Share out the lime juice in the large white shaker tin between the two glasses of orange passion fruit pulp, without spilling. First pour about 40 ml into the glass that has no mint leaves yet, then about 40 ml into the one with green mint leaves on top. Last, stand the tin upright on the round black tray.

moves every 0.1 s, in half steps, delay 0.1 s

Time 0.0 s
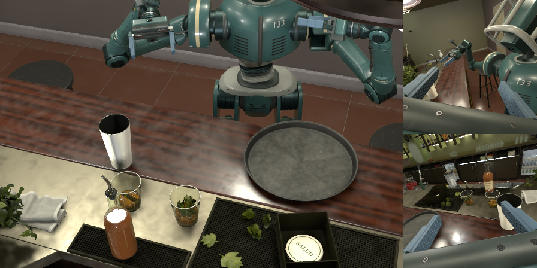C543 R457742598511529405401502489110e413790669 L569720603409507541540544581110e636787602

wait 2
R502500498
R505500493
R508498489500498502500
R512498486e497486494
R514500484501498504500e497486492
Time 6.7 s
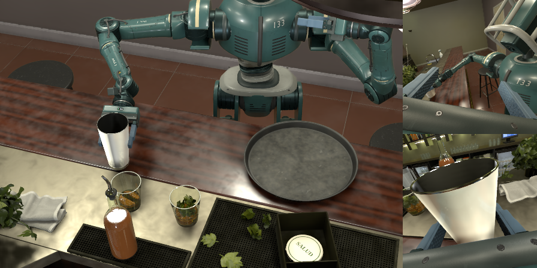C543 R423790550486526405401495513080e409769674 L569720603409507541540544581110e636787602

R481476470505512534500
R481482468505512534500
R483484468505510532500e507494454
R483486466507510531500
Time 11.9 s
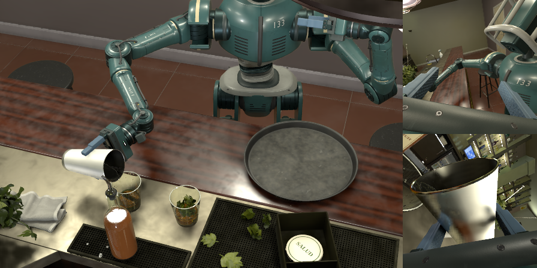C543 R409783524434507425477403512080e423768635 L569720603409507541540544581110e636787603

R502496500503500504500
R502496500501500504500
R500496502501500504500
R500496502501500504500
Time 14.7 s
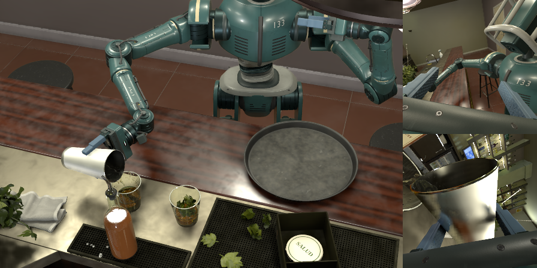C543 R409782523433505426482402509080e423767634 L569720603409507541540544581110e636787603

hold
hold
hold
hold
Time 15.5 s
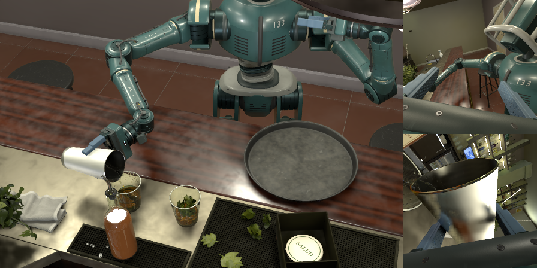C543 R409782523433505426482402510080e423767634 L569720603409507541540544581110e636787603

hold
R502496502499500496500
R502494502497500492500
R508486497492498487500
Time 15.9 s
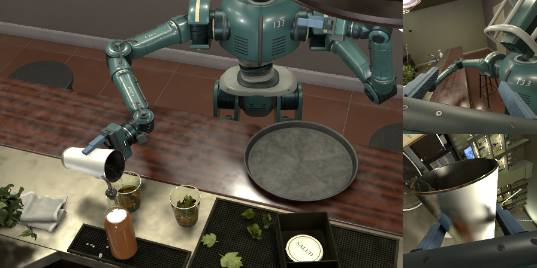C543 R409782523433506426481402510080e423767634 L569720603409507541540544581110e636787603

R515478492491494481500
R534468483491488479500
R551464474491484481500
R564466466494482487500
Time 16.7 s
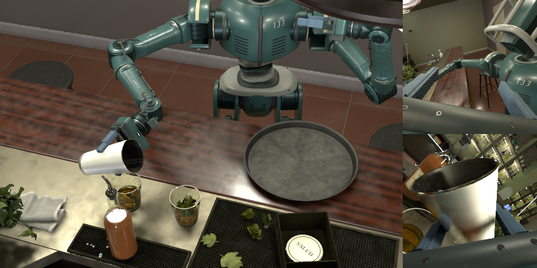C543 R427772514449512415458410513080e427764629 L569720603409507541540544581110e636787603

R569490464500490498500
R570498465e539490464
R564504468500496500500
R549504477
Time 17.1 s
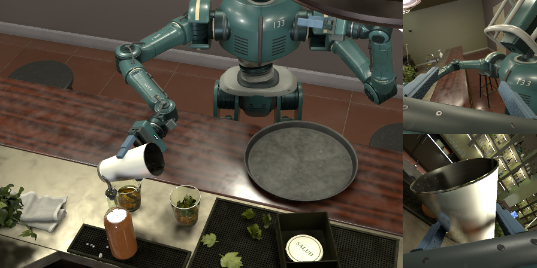C543 R440770507455512412456411510080e434763621 L569720603409507541540544581110e636787602

R530502485500498500500
R513500494
hold
hold
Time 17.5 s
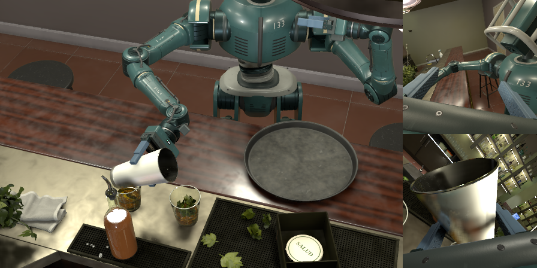C543 R449771502456512411456411510080e439763617 L569720603409507541540544581110e636787602

hold
hold
hold
hold
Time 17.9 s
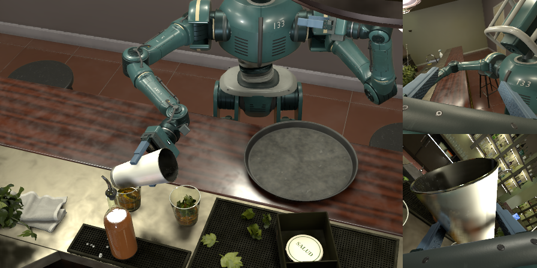C543 R450771502457512411456411510080e439763617 L569720603409507541540544581110e636787602

hold
hold
hold
hold
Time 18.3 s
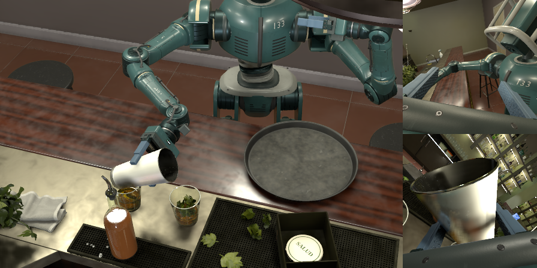C543 R449771502456512411456411510080e439763617 L569720603409507541540544581110e636787602

hold
hold
hold
hold
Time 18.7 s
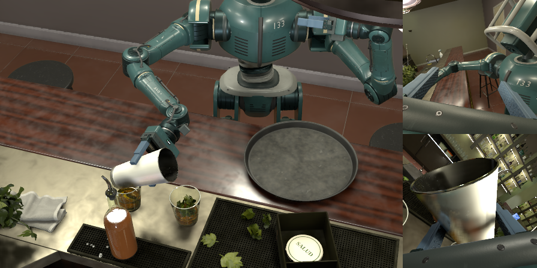C543 R449771502456512411456411510080e439763617 L569720603409507541540544581110e636787602

hold
hold
hold
hold
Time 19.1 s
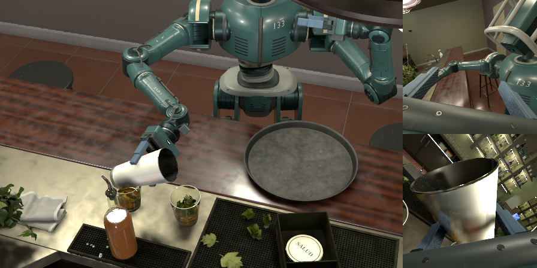C543 R449771502456512411456411510080e439763617 L569720603409507541540544581110e636787602

hold
hold
hold
hold
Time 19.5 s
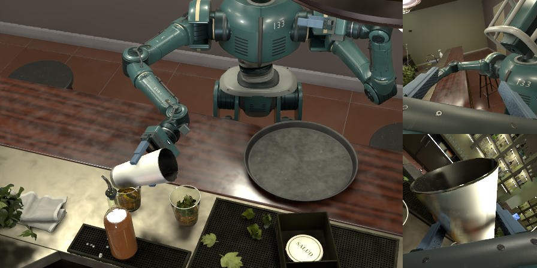C543 R449771502456512411456411510080e439763617 L569720603409507541540544581110e636787602

hold
hold
hold
hold
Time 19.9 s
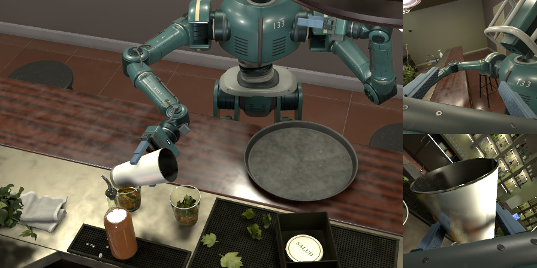C543 R449771502456512411456411510080e439763617 L569720603409507541540544581110e636787602

hold
hold
hold
hold
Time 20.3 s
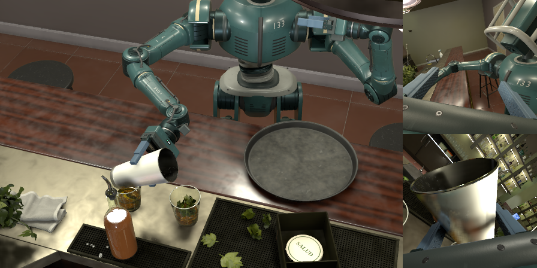C543 R449771502456512411456411510080e439763617 L569720603409507541540544581110e636787602

hold
hold
hold
hold
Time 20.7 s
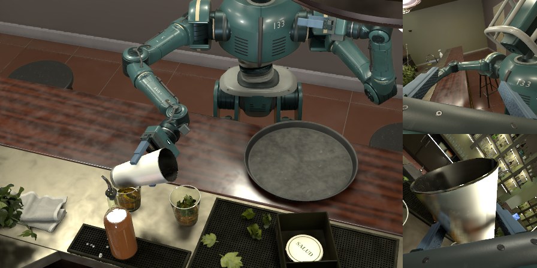C543 R449771502456512411456411510080e439763617 L569720603409507541540544581110e636787602

hold
hold
hold
hold
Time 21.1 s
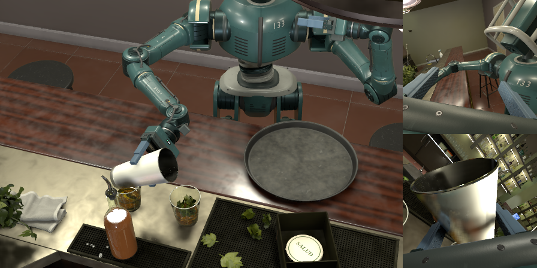C543 R449771502456512411456411510080e439763617 L569720603409507541540544581110e636787602

hold
hold
hold
hold
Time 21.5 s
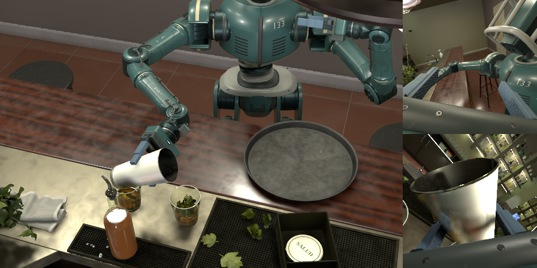C543 R449771502456512411456411510080e439763617 L569720603409507541540544581110e636787602

hold
R502502500501500504500
R502506500501500508500
R500510500502500514500
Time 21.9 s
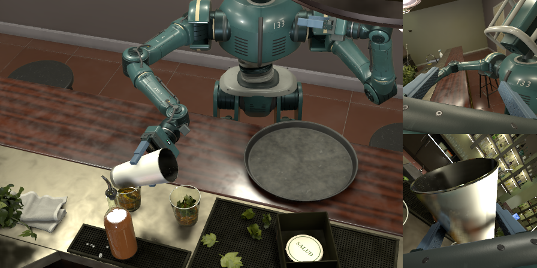C543 R450771502456512411456411510080e439763617 L569720603409507541540544581110e636787602

R500514500503500518500
R502518500503500520500
R502518498505500519500
R502514498505500518500
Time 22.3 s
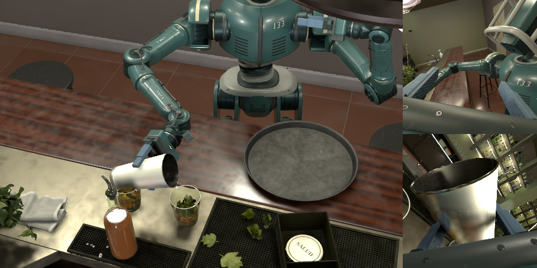C543 R450774501455508411467406508080e440764616 L569720603409507541540544581110e636787602

R502512500502500516500
R502510502502500512500
R502508500501500510500
R502506500501500510500
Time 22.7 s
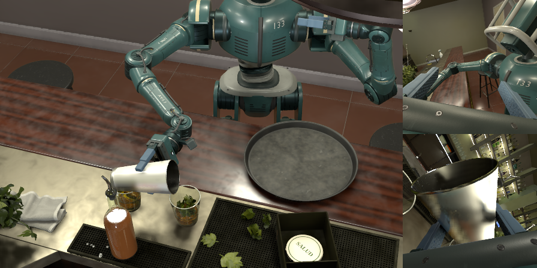C543 R450777501454506411478403505080e441765616 L569720603409507541540544581110e636787602

R502504500501500508500
R502502502501500504500
R502502502501500504500
hold
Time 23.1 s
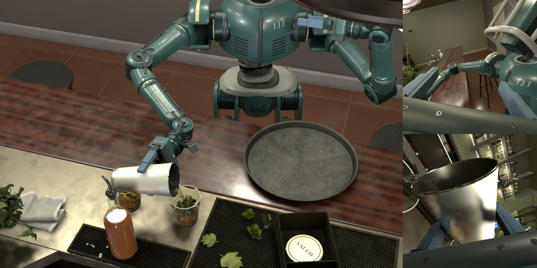C543 R450779501454504411483401504080e442766615 L569720603409507541540544581110e636787602

R500500500
hold
R500498500
hold
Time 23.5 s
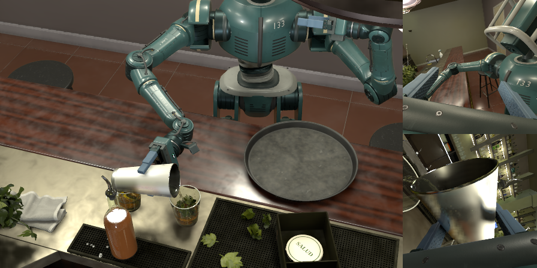C543 R450779501454504411485401504080e442766615 L569720603409507541540544581110e636787602

hold
hold
hold
hold
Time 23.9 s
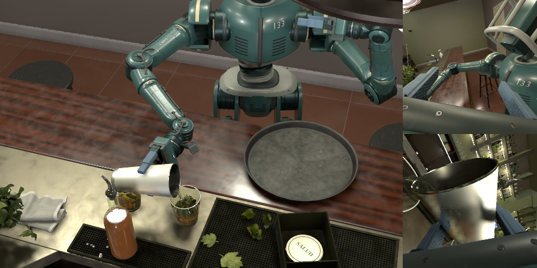C543 R450779501454504411485401504080e442766615 L569720603409507541540544581110e636787602

hold
hold
hold
hold
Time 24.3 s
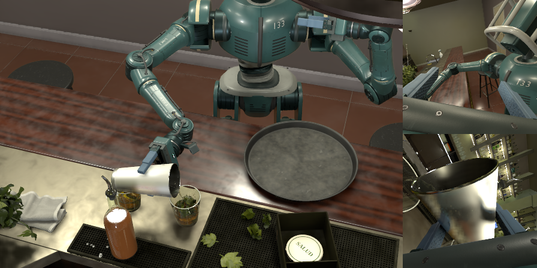C543 R450779501454504411485401504080e442766615 L569720603409507541540544581110e636787602

hold
hold
hold
hold
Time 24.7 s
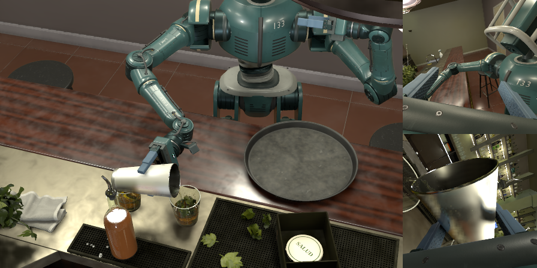C543 R450779501454504411485401504080e442766615 L569720603409507541540544581110e636787602

R500500500500500502500
hold
hold
R500494502500500498500
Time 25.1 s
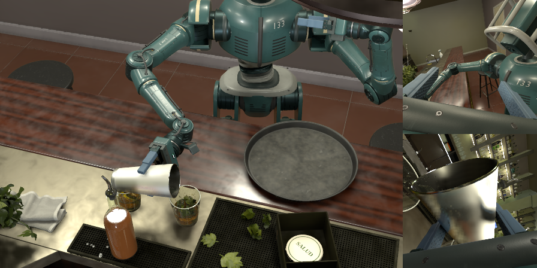C543 R450779501454504411485401503080e442766615 L569720603409507541540544581110e636787602

R502488502499500492500
R505478503496498484500
R509472505495494477500
R517466506494490471500
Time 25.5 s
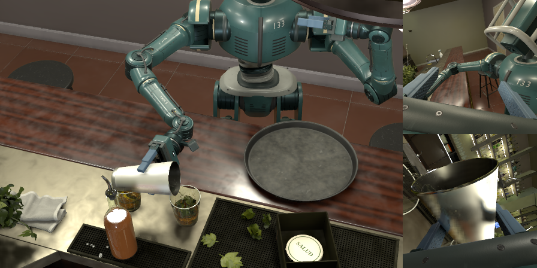C543 R451777501455506411479402504080e441765615 L569720603409507541540544581110e636787602

R527464508495488468500
R536464511495484468500
R544466512495482468500
R548470513498482470500
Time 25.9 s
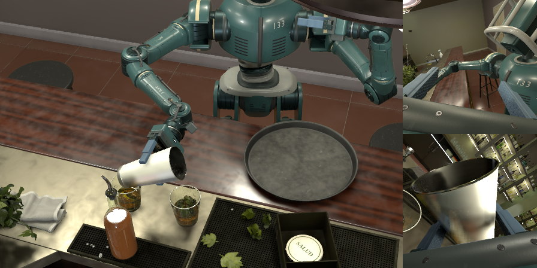C543 R456770503465512407457410505080e438763618 L569720603409507541540544581110e636787602

R553472514500480470500
R559476518500478470500
R563480519500478472500
R567484518502476473500
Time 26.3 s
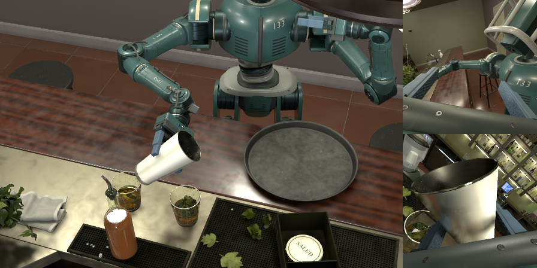C543 R468765506483517403437423498080e435762621 L569720603409507541540544581110e636787602

R572488520504476473500
R574490523504476473500
R578496525506476473500
R581500527508474475500
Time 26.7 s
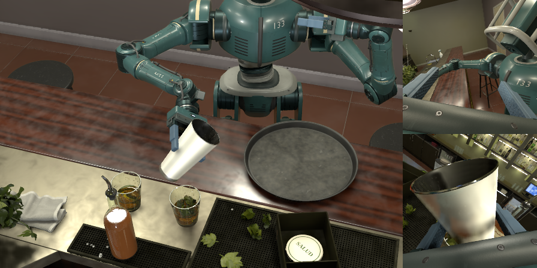C543 R483762510504520402424438484080e435761621 L569720603409507541540544581110e636787602

R585502528508474475500
R587506528509474476500
R591510531511474476500
R594514533511474478500
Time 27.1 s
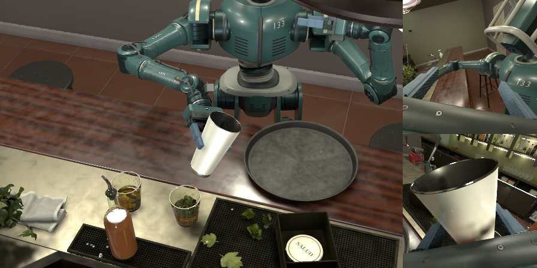C543 R502763515527523407418455465080e436762620 L569720603409507541540544581110e636787602

R596516534513474478500
R598522534513472478500
R600528536513472480500
R600536536515474482500
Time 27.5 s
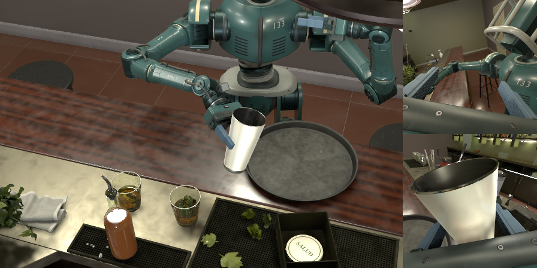C543 R520766521546525415420470448080e440764617 L569720603409507541540544581110e636787602

R600540536516476484500
R596548536514478486500
R590554535512480486500
R577560531510482488500
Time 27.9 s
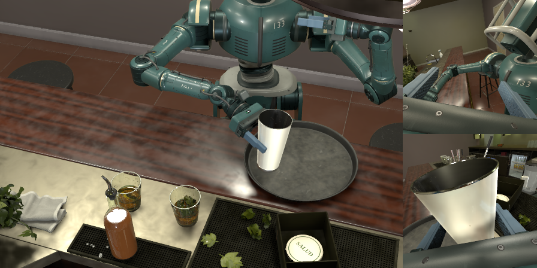C543 R544776529566526430430489429080e447768611 L569720603409507541540544581110e636787602

R564558525509486491500
R545550518507490495500
R528540512504494497500
R513530506
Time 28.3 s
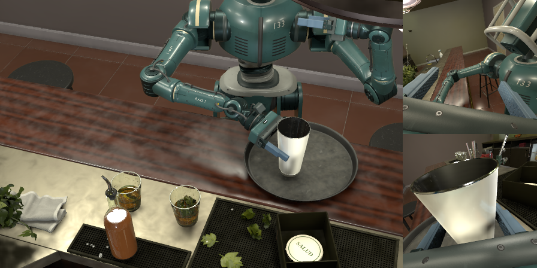C543 R559789534575526440438499422080e454776608 L569720603409507541540544581110e636787602

R507522503
R502512502
R500508500502498498500
R500504500
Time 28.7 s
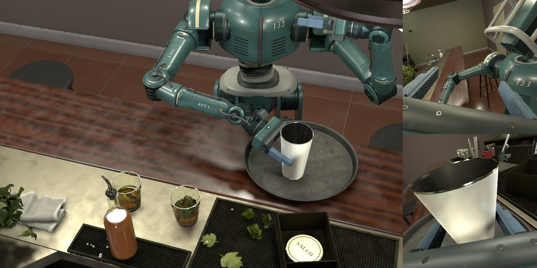C543 R561794535576526440439499421080e456780608 L569720603409507541540544581110e636787602

R500504500500500500500
R500504500
hold
R500500500500500500500
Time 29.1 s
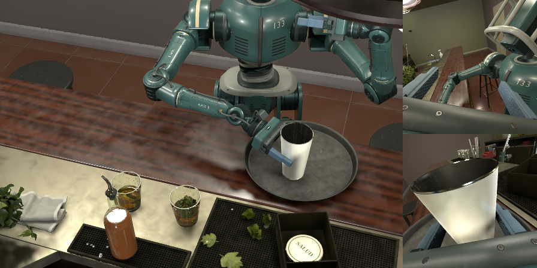C543 R561794535577525441439499421080e456780608 L569720603409507541540544581110e636787602

hold
hold
hold
hold
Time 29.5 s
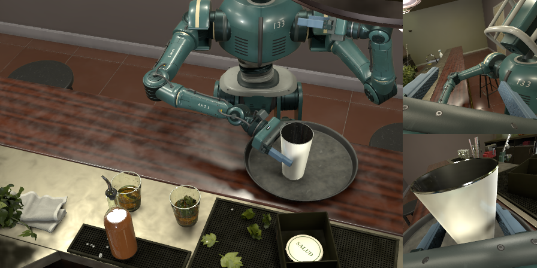C543 R561794535577525441439499421080e456780608 L569720603409507541540544581110e636787602

hold
hold
hold
R500500500500500500512
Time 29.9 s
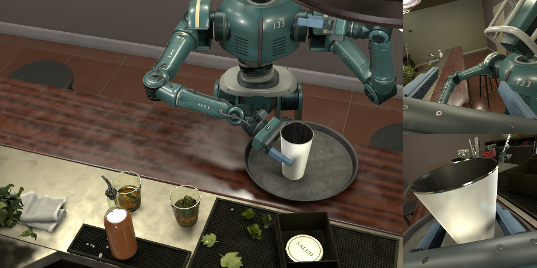C543 R561794535577525441439499421080e456780608 L569720603409507541540544581110e636787602

hold
hold
hold
R500500500500500500518
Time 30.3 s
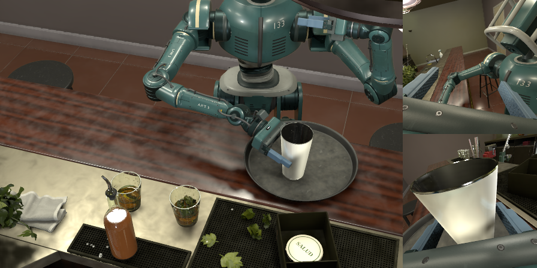C543 R561794535577525441439499421092e456780608 L569720603409507541540544581110e636787602

R496500503
R489502508502500500500
R476498516
R463492526
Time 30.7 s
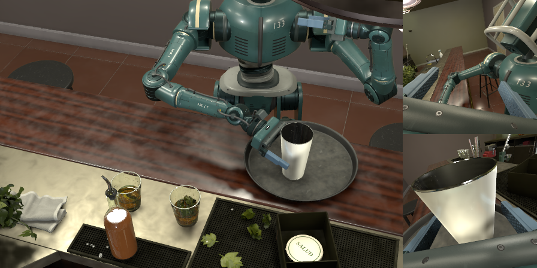C543 R560794536577526441439500421110e455780609 L569720603409507541540544581110e636787602

R453480535
R445470540
R449462540
R459464534
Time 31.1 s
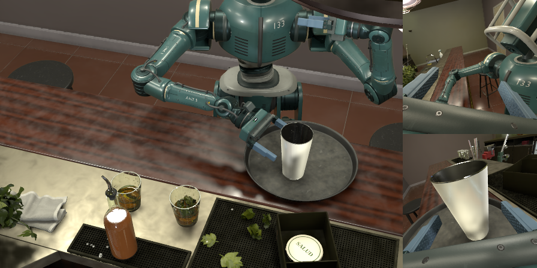C543 R550790543577526441439500421110e444778614 L569720603409507541540544581110e636787602

R471470522
R482480513
R491490505
hold
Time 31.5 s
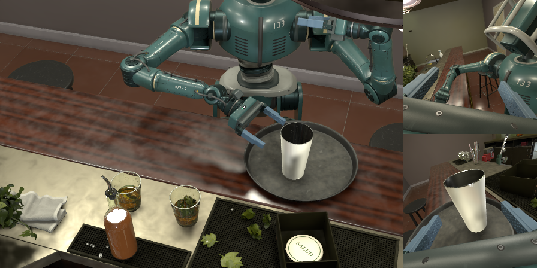C543 R543784549577526441439500421110e437773619 L569720603409507541540544581110e636787602

R500500500
hold
hold
hold
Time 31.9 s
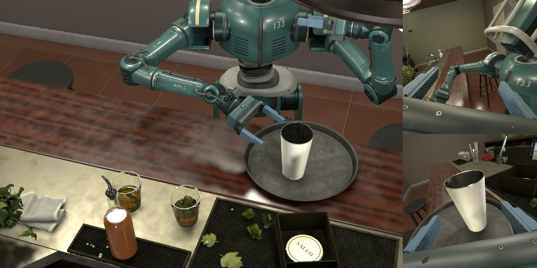C543 R543783549577526441439500421110e436772619 L569720603409507541540544581110e636787602

hold
hold
hold
hold
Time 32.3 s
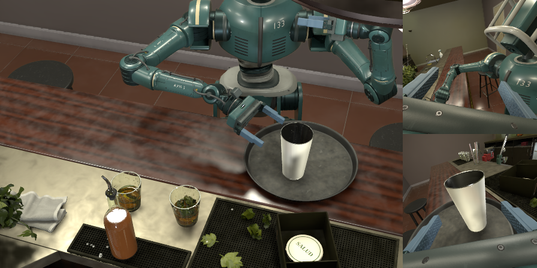C543 R543784549577526441439500421110e436772619 L569720603409507541540544581110e636787602

hold
hold
hold
hold
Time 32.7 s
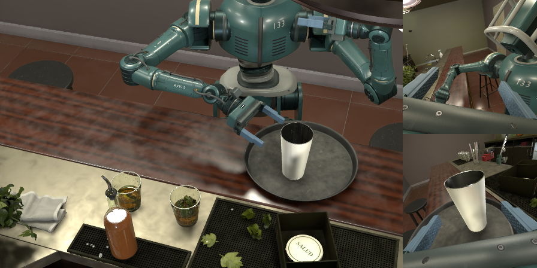C543 R543784549577526441439500421110e436772619 L569720603409507541540544581110e636787602

hold
hold
hold
hold
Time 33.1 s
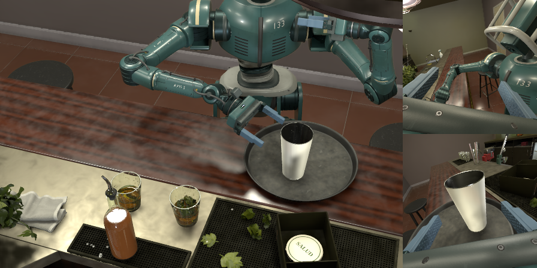C543 R543784549577526441439500421110e436772619 L569720603409507541540544581110e636787602

done
